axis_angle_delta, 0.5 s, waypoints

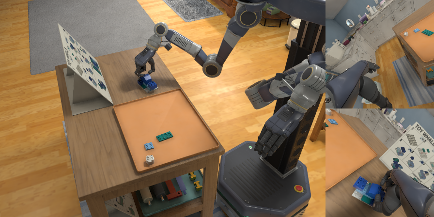R 450 -480 61, 0 0 -100, 100 1 0, 15, tips 18 26 107, 18 67 108, 6 44 70, -10 41 61, -22 40 55. L 382 238 180, 0 0 -100, -100 0 0, 96, tips 15 12 123, 21 -106 124, 4 -106 125, -13 -107 122, -28 -104 102. Camera 1009 638 920, -38 -65 -65, -84 53 -5

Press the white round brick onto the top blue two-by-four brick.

right position: 0.5 0.9 1.0; rotation: 0.15 0.13 -0.98 0.5; gripper: 1.1; thumb: 0.0 0.2 -0.1; index: 0.0 -0.1 -0.1; middle: 0.0 0.0 0.4; ring: 0.0 -0.1 0.5; little: 0.1 -0.1 0.5
left position: 0.0 0.0 0.0; rotation: -1.00 0.01 0.02 0.1; thumb: 0.0 0.0 0.0
